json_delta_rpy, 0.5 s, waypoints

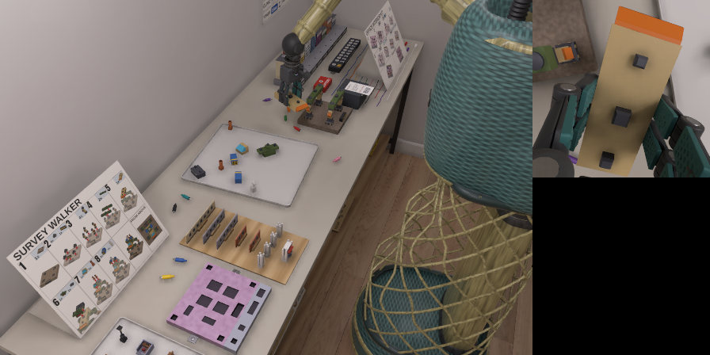R 706 -350 146, 1 0 -100, 58 81 1, 56. Base. Camera 292 1290 1188, 23 -72 -66, -95 -30 1

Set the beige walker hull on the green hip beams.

{"arm": {"position": {"x": -92.9, "y": -87.1, "z": 23.1}, "rotation": {"roll": -0.3, "pitch": 0.6, "yaw": 20.3}, "grip": 0.41}, "base": {"forward": 0.2, "left": 0.0, "turn_left": 0.0}}
